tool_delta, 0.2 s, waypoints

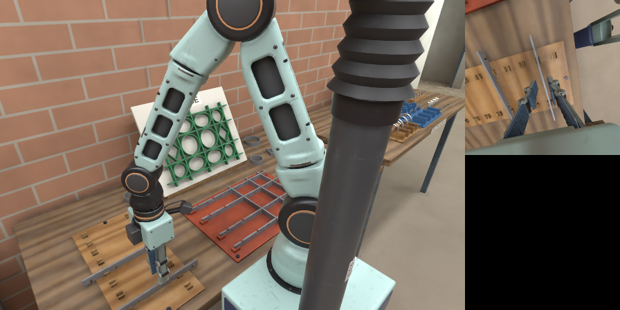R -179 582 483, -1 100 1, 66 1 -75, 27. Base. Camera 650, 0 48 88, 100 0 0

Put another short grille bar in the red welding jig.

R503501515 B500500500
